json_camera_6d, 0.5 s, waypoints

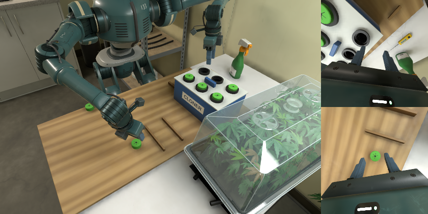R -98 104 752, 16 44 88, 89 32 -32, 55. L 242 -232 960, 10 75 65, 45 -62 64, 52. Base. Camera 681, 1 -73 -68
{"right": {"position": [-0.098, 0.104, 0.752], "rotation": [0.420, -0.839, 0.347, 0.893, 0.316, -0.320], "gripper": 0.055}, "left": {"position": [0.242, -0.232, 0.960], "rotation": [-0.887, -0.230, 0.401, 0.451, -0.619, 0.643], "gripper": 0.052}, "base": [0.000, 0.000, 0.000]}

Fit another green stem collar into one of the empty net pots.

{"right": {"position": [-0.099, 0.104, 0.752], "rotation": [0.420, -0.838, 0.348, 0.894, 0.315, -0.319], "gripper": 0.055}, "left": {"position": [0.248, -0.299, 1.062], "rotation": [-0.892, -0.300, 0.340, 0.453, -0.619, 0.642], "gripper": 0.052}, "base": [0.000, 0.000, 0.000]}
